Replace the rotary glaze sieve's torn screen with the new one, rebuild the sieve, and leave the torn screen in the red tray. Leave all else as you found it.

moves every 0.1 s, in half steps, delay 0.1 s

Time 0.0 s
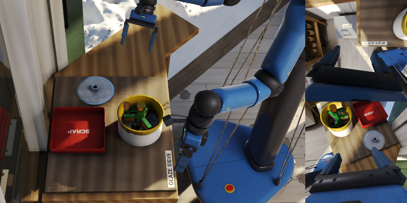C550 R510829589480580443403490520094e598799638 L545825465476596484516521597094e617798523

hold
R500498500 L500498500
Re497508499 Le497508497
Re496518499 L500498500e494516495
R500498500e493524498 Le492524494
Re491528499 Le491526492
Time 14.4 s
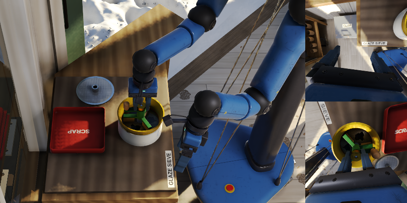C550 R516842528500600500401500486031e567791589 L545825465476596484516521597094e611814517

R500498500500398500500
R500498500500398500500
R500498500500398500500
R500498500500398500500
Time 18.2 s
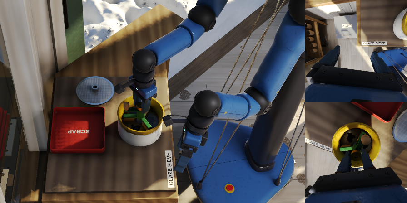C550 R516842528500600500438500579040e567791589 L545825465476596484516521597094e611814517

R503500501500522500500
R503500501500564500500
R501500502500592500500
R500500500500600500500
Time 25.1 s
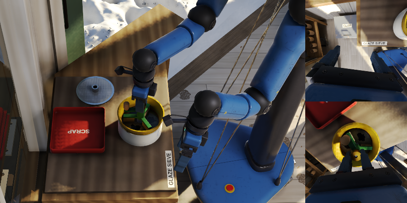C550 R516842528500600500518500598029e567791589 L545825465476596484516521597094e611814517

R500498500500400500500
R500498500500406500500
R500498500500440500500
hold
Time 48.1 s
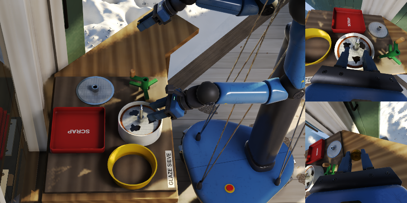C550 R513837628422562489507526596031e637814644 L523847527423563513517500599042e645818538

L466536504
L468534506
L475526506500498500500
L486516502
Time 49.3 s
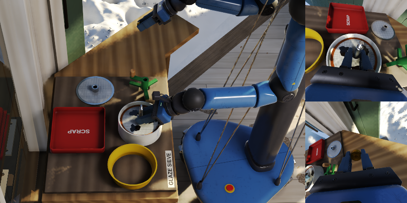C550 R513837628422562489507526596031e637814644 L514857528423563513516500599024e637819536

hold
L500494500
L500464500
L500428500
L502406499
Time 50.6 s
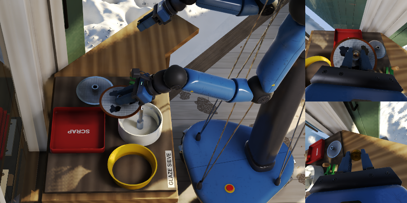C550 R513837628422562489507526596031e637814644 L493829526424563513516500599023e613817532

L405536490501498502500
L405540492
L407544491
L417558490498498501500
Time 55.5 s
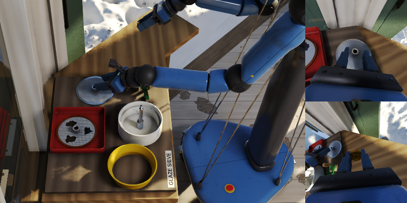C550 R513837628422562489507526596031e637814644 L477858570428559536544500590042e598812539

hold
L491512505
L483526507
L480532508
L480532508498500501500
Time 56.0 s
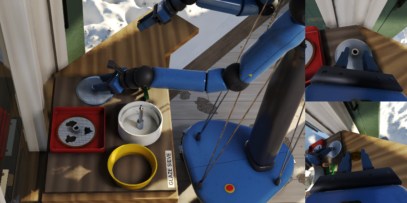C550 R513837628422562489507526596031e637814644 L474862571428559536544499590042e593810540

L480528508
L485526507
L493514504
hold
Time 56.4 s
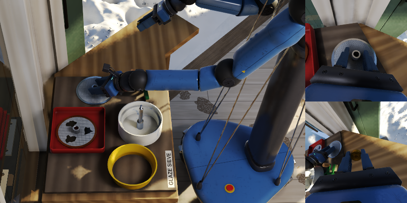C550 R513837628422562489507526596031e637814644 L471868573428559535544500590042e588807541

hold
hold
L500500500
L500500500501500502460
L500500500501500502460
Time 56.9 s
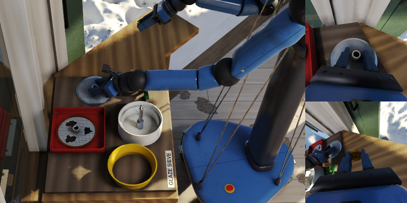C550 R513837628422562489507526596031e637814644 L470868573427559535544500590042e588807541

L502500499500500500460
hold
L500500500
L500500500500500500470
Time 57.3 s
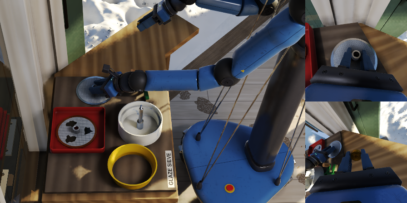C550 R513837628422562489507526596031e637814644 L470868573427559536544500590024e588807541

hold
hold
L500482500
L500450500
L500422500
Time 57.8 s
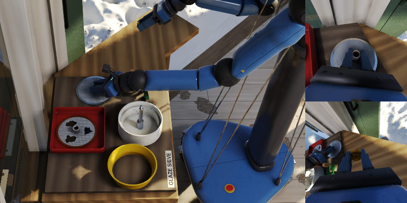C550 R513837628422562489507526596031e637814644 L470867573427559535544500590024e588807541

L502406499
L512406490500498500500
L527416473500494500500
L545434455500492500500
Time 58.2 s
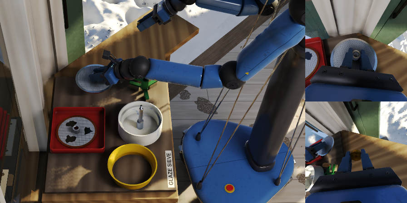C550 R513837628422562489507526596031e637814644 L471848572427559535543501590024e593810540

L557450441501490502500
L563462434501488502500
L565464432500488500500
L565464432500488500500
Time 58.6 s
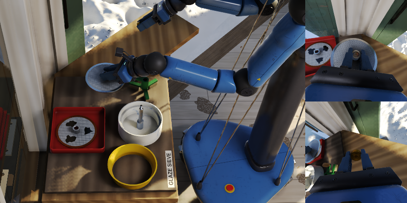C550 R513837628422562489507526596031e637814644 L483836560424558529536501593024e606815537

L565468434500486500500
L567474431500486500500
L568482429500488500500
L570488428500488500500
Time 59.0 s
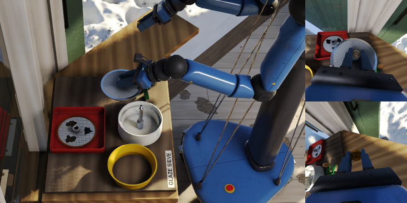C550 R513837628422562489507526596031e637814644 L498829545422559521527500596024e620818535

L570494428500486500500
L556510443500488500500
L530532468
L510536486500498500500
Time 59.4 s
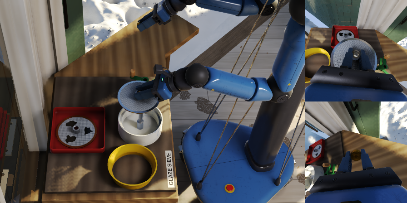C550 R513837628422562489507526596031e637814644 L513828530420559514518500598024e634819535

hold
L500504500
hold
hold
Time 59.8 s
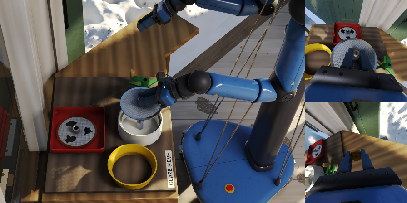C550 R513837628422562489507526596031e637814644 L514832529420559513517500599024e637819536

hold
L502512499
L501524497
L502528499
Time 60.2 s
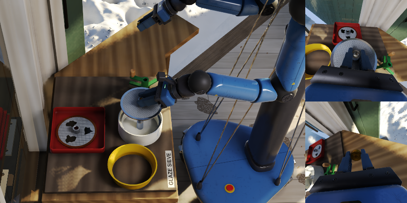C550 R513837628422562489507526596031e637814644 L514833528420559513517500599024e637819536

L502528499
L502532499
L500536500
L502550499
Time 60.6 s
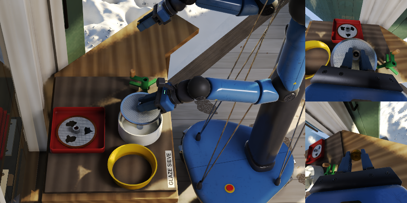C550 R513837628422562489507526596031e637814644 L514840528420558514517500599024e638819536

L502558499
L502552499
L502540499
L502530499
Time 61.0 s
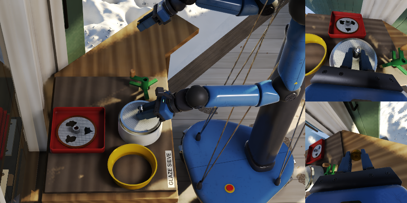C550 R513837628422562489507526596031e637814644 L514852528420558514517500599023e639818537

L502522499
L502512499
hold
hold
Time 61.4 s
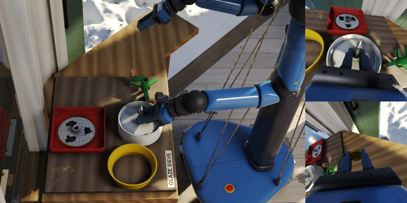C550 R513837628422562489507526596031e637814644 L514857528420559513517500599024e639818537

L502500499500500500516
hold
hold
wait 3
L514484498
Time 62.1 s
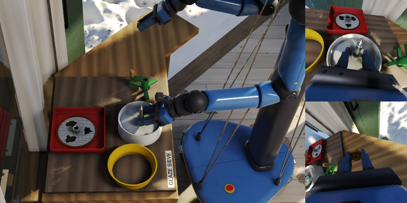C550 R513837628422562489507526596031e637814644 L514857528420559513517500599039e640818537

L538460495
L551452474502496499500
L544460447506488500500
L528476420513480500500
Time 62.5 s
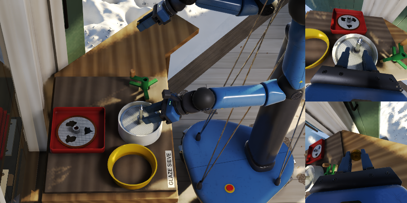C550 R513837628422562489507526596031e637814644 L521850526420559513516500599039e646818539

L505498400515476500500
R497500499 L492512392515474500500
L489514388516472499500
L493512389516472497500
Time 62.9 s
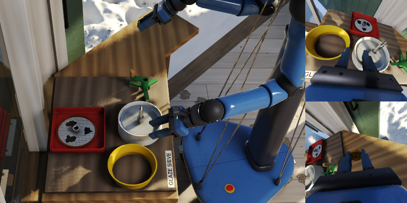C550 R513837628422562489507526596031e637814644 L524849505419558505499489599039e642818540

L495512389514472498500
L494512391515472500500
L494512391516472499500
L495512401514474498500
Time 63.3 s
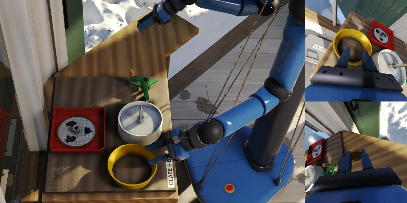C550 R513837628422562489507526596031e637814644 L522851481419558495478477595039e631819534

L494510420510478499500
L497506449506486500500
L500502479502494499500
hold
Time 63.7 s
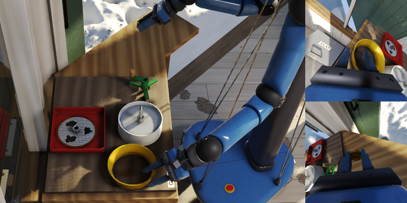C550 R513837628422562489507526596031e637814644 L521854463420559488464469588039e624818527

hold
hold
hold
hold
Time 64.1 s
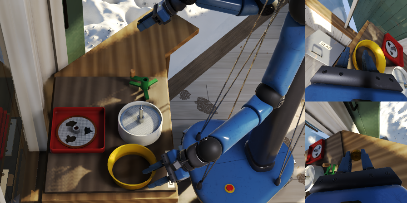C550 R513837628422562489507526596031e637814644 L521854463421560487463469588039e624818527

L490514501500500500489
L482526501
L478530503
L478530503
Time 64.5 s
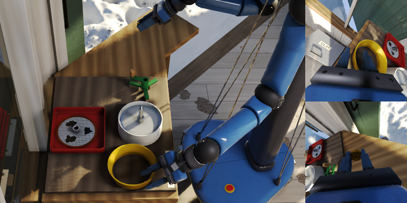C550 R513837628422562489507526596031e637814644 L519857463421560488463469588031e623818526

L480528502
L484526501
L490514501
hold
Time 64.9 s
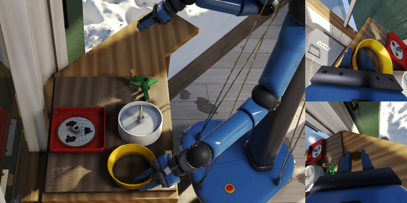C550 R513837628422562489507526596031e637814644 L515863463421560488463469588028e620817524

hold
hold
L502500499500500500472
hold
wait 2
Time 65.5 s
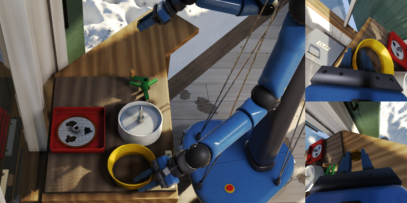C550 R513837628422562489507526596031e637814644 L514864463421560487463469588028e620817524

hold
hold
hold
hold
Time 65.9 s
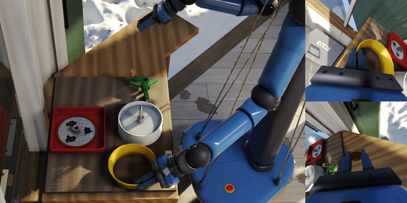C550 R513837628422562489507526596031e637814644 L514864463421560487463469588008e620817524

L500494500
L500466500
L500432500
L499410504500502500500
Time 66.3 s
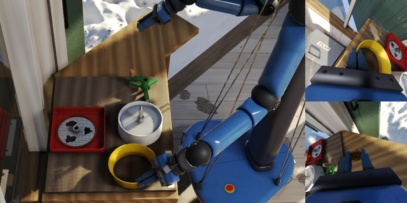C550 R513837628422562489507526596031e637814644 L514859463421560487463469588008e620817524

L499402511
L499406532502506499500
L498414555502512499500
L498422570501516502500
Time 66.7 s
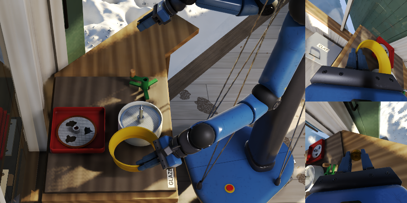C550 R513837628422562489507526596031e637814644 L514838468421560490466469589008e620817525

L499430578501516502500
L500448588500518500500
L499472599500522500500
L499508599501522502500
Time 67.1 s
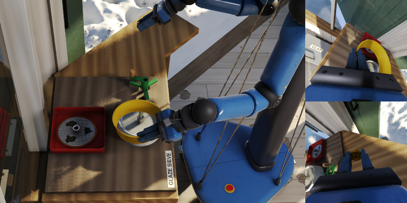C550 R513837628422562489507526596031e637814644 L514825486420560500478470593008e622818528

L501538592503520501500
L501560579502516499500
L500572563502514499500
L501570537
